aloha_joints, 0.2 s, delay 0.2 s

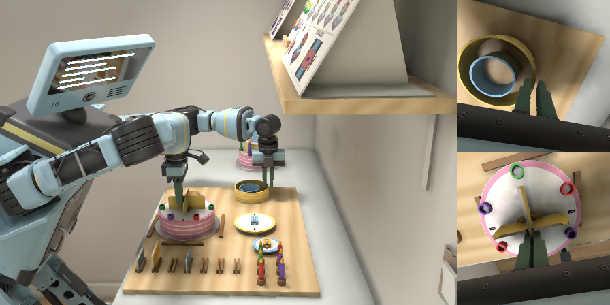R joints 143 9 -104 105 -69 75 90, 404 22 112, 0 0 -100, 0 -100 0, 3. L joints 121 22 -91 47 91 -91 -65, 680 246 68, 0 0 -100, 100 0 0, 10. Torso joints 386. Base. Camera 628 -1207 676, -5 95 -32, 100 5 -2
[2.104, 0.382, -1.581, 0.818, 1.589, -1.592, -1.133, 0.09, 2.494, 0.165, -1.813, 1.833, -1.200, 1.314, 1.564, 0.02, 0.386, 0.000, 0.000, 0.000]

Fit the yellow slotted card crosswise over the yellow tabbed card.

[2.076, 0.384, -1.579, 0.822, 1.576, -1.569, -1.132, 0.09, 2.494, 0.165, -1.813, 1.833, -1.200, 1.313, 1.565, 0.04, 0.386, 0.000, 0.000, 0.000]
